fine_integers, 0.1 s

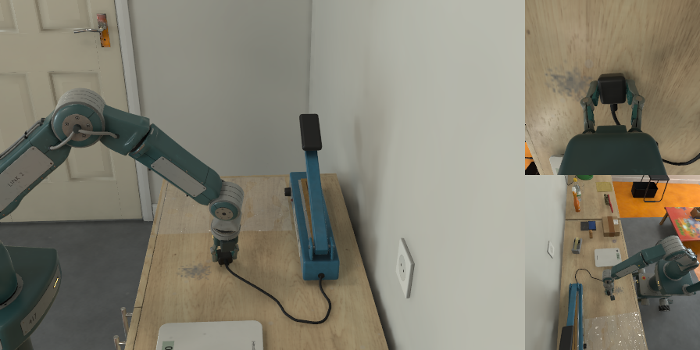R 543 186 32, -11 26 -96, 95 31 -2, 35. Base. Camera 755 -975 916, -9 87 -49, 100 9 -1
54310,18647,3178,-17031,-23335,-2230,3527,0,0,0

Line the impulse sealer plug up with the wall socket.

54314,18625,3799,-17028,-23344,-2256,0,-1,2,0
